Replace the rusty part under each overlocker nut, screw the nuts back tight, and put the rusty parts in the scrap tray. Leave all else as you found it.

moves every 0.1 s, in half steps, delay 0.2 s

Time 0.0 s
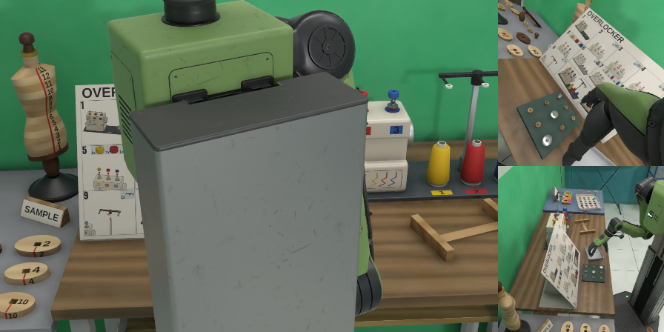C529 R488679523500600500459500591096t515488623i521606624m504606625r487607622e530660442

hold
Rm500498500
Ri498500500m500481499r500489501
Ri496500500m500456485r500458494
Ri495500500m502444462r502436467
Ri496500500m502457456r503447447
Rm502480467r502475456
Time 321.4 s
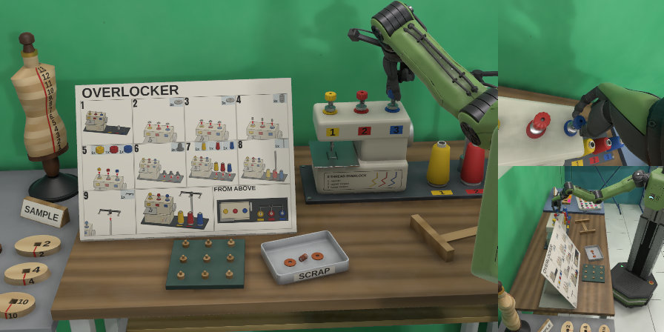C529 R580655606500600500546500589000t502536624i528558625m507544570r490541563e608636528

Rt512509497i493493496
Rt513509497i493493497
Rt514510497i494492497
Rt514511497i495491497
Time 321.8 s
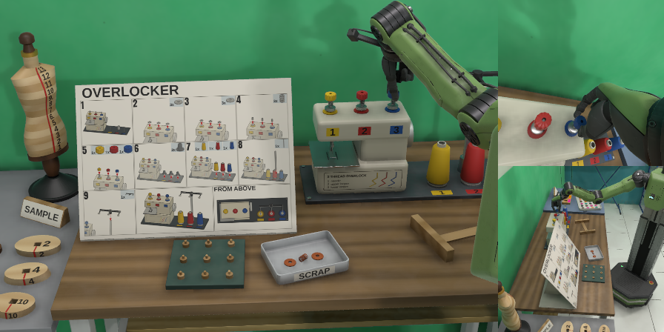C529 R579655606500600500546500589004t504533624i524560625m507544570r490541563e607636528

Rt513512496
Rt509512497
Rt508507498i499495498
Rt507498500i498503500
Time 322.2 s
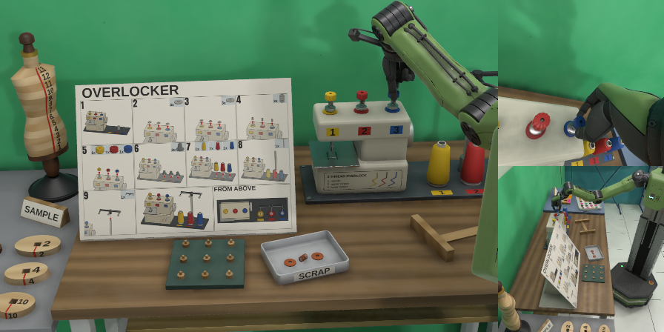C529 R580655607500600500546500589008t510530624i517563625m507544570r490541563e608636528

R496498500t507495500i498506500
hold
R500500500t501497500
Rt499499500
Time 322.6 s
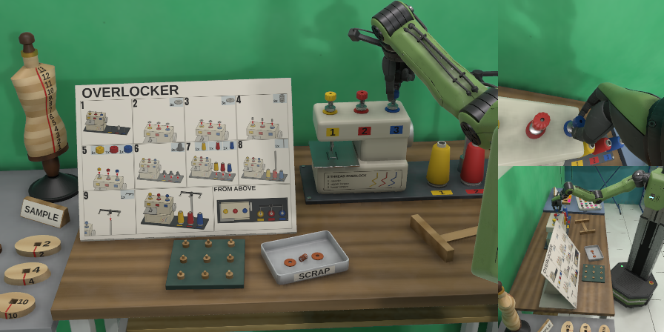C529 R580655606500600500546500589014t517527624i515567625m507544570r490541563e608636528

Ri501501500
R500500498t500501500i500499500
Rt499499500i500499500m500500502r500500502
Ri499500500r500499504
Rt499497500i500502500
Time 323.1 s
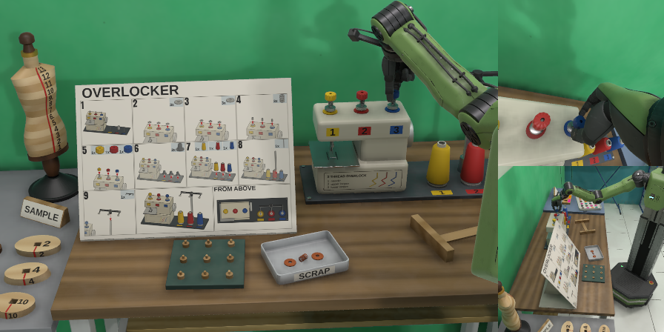C529 R580655606500600500546500589016t516525624i515569625m507544570r490541563e608636528

R500492500t499490500i500510500m500500502
R500484500t499483500i500517500
R500464498500498500500
R498446496500496500500m500500501
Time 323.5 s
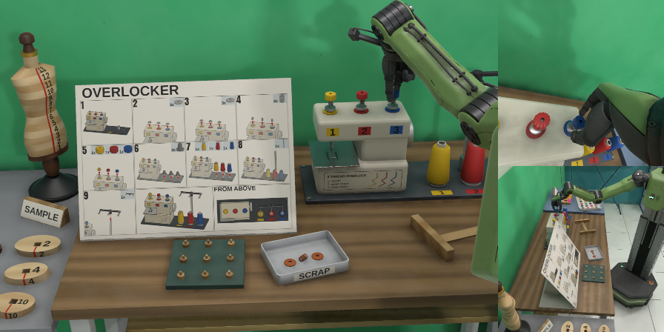C529 R580654606500600500546500589024t515520624i515574625m507544573r490540566e608636528

R493428490500492500500
R485422481500488500500
R481430477500488500500
R483448479500488500500
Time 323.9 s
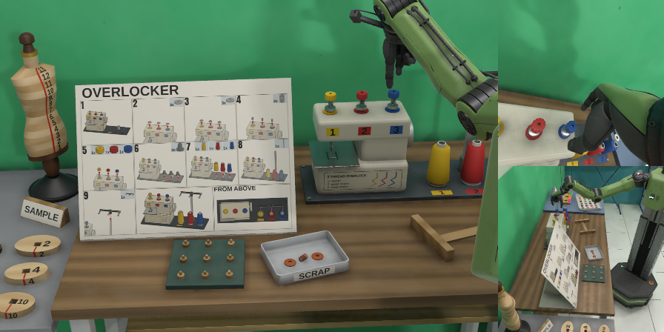C529 R579642605500600500543500590043t515507624i515586625m507544574r490540566e606632530

R489468485
R492484492500496500500
R496494496
hold
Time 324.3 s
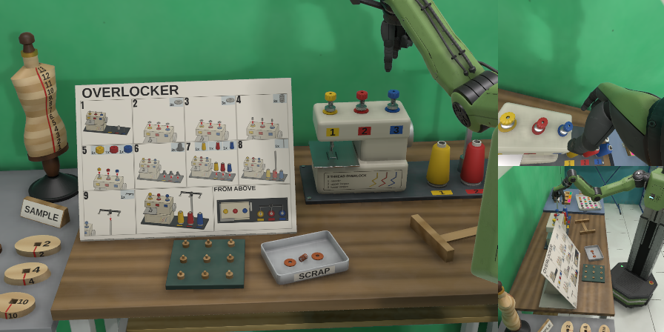C529 R576633601500600500537500593043t515507624i515586625m507544574r490540566e604629531

hold
hold
hold
hold
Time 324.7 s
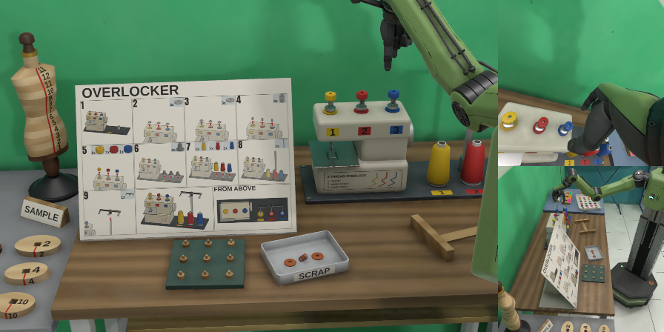C529 R576632601500600500536500593043t515507624i515586625m507544574r490540566e604629532

R498500500
hold
hold
R500500500
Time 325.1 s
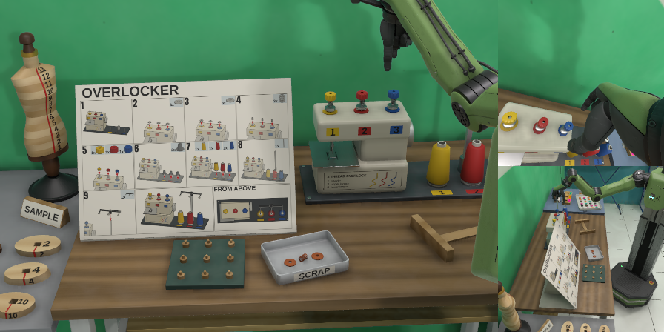C529 R576632601500600500536500593043t515507624i515586625m507544574r490540566e604629532

hold
hold
hold
hold
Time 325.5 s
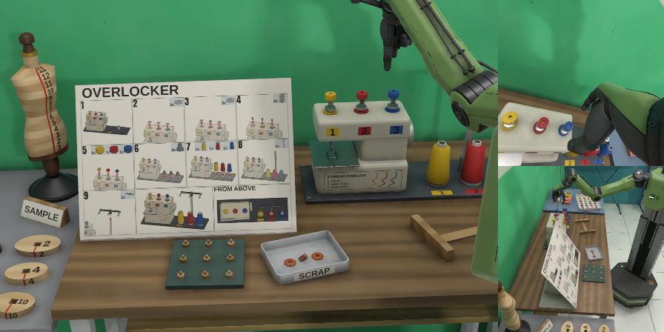C529 R576632601500600500536500593043t515507624i515586625m507544574r490540566e604629532

done
